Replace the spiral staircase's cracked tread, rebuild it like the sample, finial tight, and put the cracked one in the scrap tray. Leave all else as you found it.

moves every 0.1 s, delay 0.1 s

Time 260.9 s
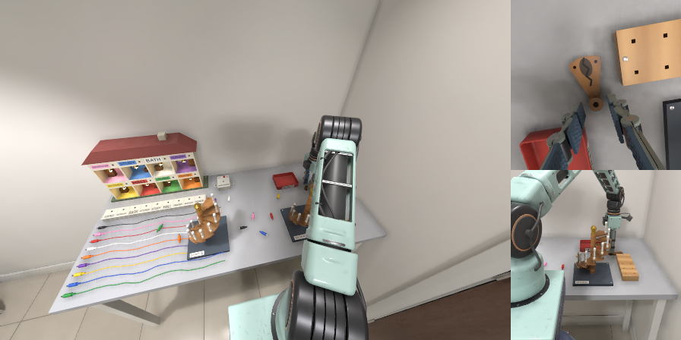C542 R569671413500600500531500405035e548552342

R500507500
hold
hold
R500500500500500500464
R500500500
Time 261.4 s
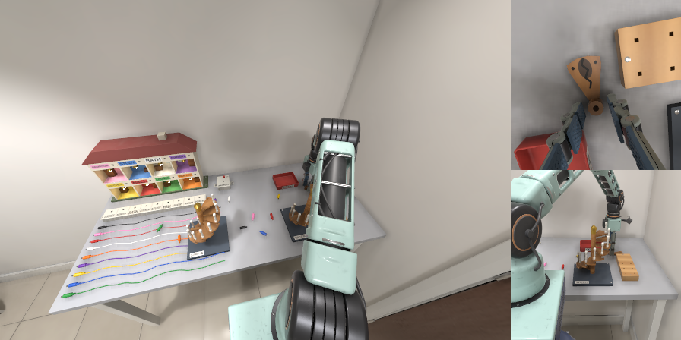C542 R569673413500600500531500405036e548554343

hold
hold
hold
hold
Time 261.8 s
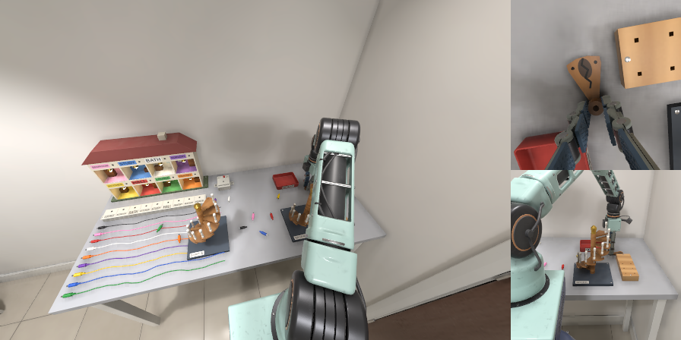C542 R569673413500600500531500405020e548554343

hold
hold
R500491500
R499481500500499500500
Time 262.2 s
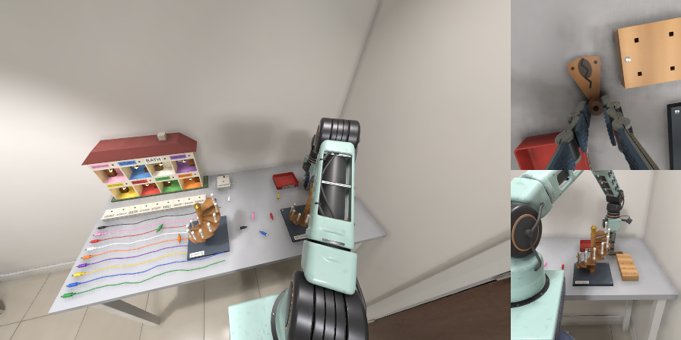C542 R569673413500600500531500405020e548554343

R494469502500498500500
R487463504500498500500
R476465508500498500500
R465473511499497500500
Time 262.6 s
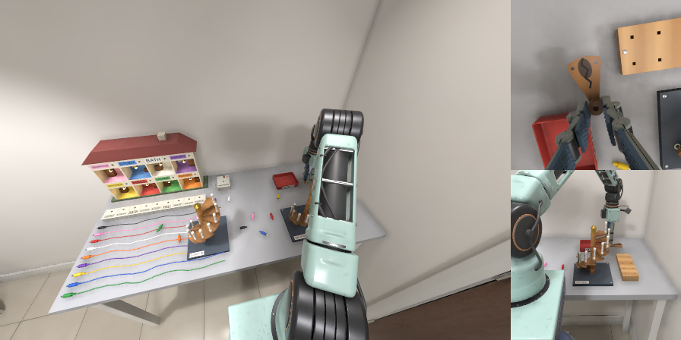C542 R565659414500600501533501406020e546548340

R456489515499497500500
R453502517500497500500
R456512515500498500500
R462515513500498500500e486515509
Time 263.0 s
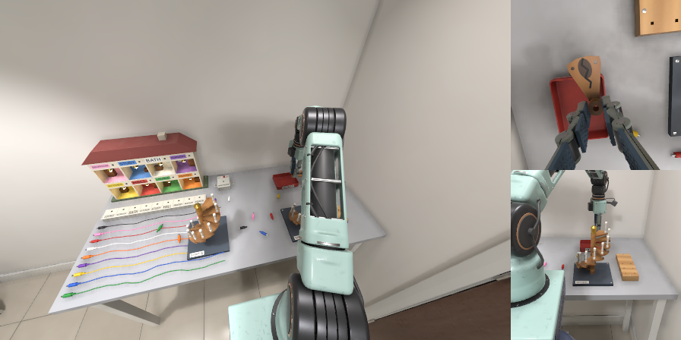C542 R547656421500600500537500407020e537547341

R471514510
R482510507501499501500
R491505503
hold
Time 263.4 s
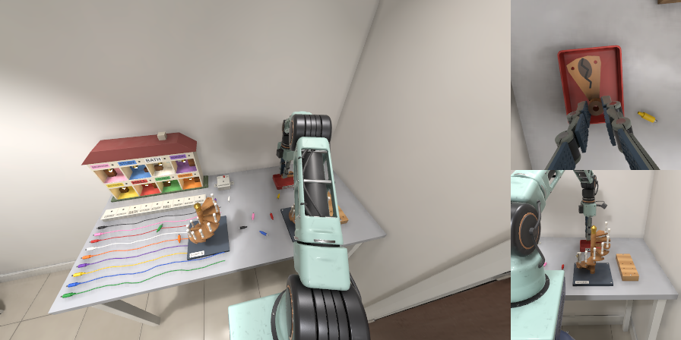C542 R536661424500600500539500408020e532553345

hold
hold
R498507500
R497514499
